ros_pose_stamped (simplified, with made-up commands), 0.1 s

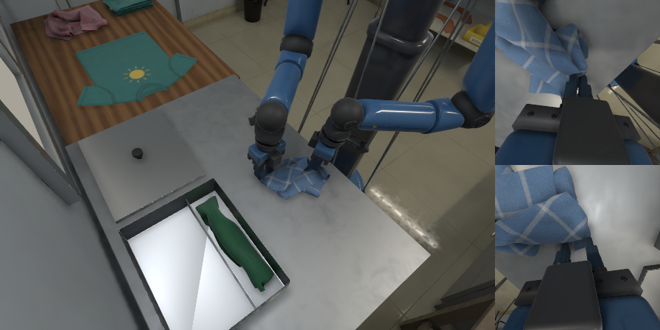R 388 -59 16, 2 0 -100, 98 -18 2, 32. L 267 36 28, 5 -14 -99, -95 -30 0, 8. Base. Camera 787 235 729, -43 -39 -81, -69 72 2
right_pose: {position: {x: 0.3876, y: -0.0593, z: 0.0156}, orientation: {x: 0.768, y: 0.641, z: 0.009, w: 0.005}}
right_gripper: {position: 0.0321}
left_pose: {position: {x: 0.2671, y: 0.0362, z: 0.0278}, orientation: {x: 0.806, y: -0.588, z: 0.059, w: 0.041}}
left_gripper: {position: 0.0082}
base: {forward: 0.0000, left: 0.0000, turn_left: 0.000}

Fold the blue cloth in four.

right_pose: {position: {x: 0.3886, y: -0.0602, z: 0.0112}, orientation: {x: 0.767, y: 0.640, z: 0.028, w: 0.031}}
right_gripper: {position: 0.0005}
left_pose: {position: {x: 0.2678, y: 0.0366, z: 0.0277}, orientation: {x: 0.806, y: -0.588, z: 0.058, w: 0.042}}
left_gripper: {position: 0.0003}
base: {forward: 0.0001, left: 0.0000, turn_left: 0.000}
